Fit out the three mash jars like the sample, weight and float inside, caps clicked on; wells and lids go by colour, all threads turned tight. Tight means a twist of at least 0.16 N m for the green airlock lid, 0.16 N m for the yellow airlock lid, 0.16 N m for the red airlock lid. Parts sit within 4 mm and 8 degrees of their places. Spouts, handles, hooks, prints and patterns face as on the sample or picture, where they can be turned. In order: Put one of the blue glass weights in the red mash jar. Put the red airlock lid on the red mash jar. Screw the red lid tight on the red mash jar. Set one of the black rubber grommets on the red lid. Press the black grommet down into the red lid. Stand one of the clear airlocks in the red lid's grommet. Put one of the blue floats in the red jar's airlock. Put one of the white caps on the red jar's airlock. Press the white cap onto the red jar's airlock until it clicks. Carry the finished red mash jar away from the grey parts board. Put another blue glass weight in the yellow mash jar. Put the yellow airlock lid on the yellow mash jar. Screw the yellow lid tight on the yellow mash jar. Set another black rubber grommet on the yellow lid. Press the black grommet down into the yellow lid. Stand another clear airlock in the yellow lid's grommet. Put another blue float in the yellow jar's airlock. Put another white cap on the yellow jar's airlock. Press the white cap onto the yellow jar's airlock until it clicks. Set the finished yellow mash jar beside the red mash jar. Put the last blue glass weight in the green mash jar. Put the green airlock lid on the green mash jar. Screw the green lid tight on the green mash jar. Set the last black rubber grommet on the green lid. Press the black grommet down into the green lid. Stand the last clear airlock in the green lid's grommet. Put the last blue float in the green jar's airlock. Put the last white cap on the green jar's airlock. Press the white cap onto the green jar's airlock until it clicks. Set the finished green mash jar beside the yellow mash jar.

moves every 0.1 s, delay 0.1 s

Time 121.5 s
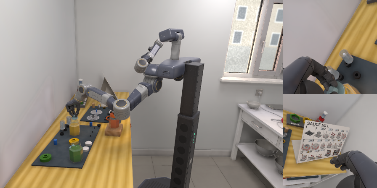C518 R515590726500600500414500551096t515488623i521606624m504606625r487607622l472604602e507578661 L400654582500600500589500455007t515464624i524443626m506441625r490458556l478458551e485615524

L501500499500499500500
hold
hold
hold
L503504500
L504509501
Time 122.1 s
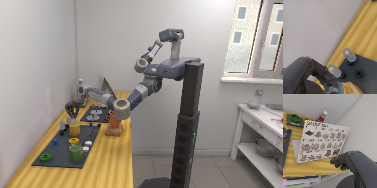C518 R515590726500600500414500551096t515488623i521606624m504606625r487607622l472604602e507578661 L399655581500600500590500456007t515464624i524443626m506442625r490458556l478458551e485615523

L503512501
L502512500500500501500
L501512500
L501510500
L501505501
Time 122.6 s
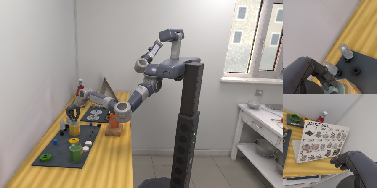C518 R515590726500600500414500551096t515488623i521606624m504606625r487607622l472604602e507578661 L400662581499600500590501456007t515464624i524443626m506442625r490458556l478458551e487619524

L502501501
hold
L502499500
Lt500488496i499507497m500506497r500499500
Lt500496499i500502499m500502499
L501498500t500501500i500499500m500499500r500501500
